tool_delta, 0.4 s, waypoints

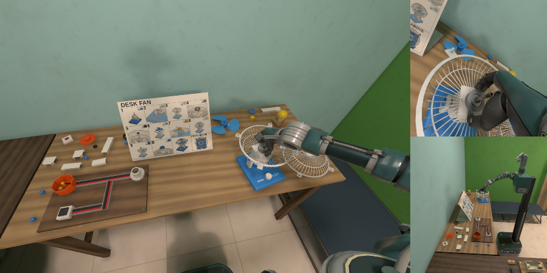R 255 572 437, -1 100 1, -2 -1 100, 58, tips 14 12 124, 24 83 125, 6 86 125, -10 41 61, -22 40 54. Base. Camera 726, 0 75 66, 100 0 0

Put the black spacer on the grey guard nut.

R501501413500500500501t501498500i499500500m500498500r500499505l500500505 B500500500
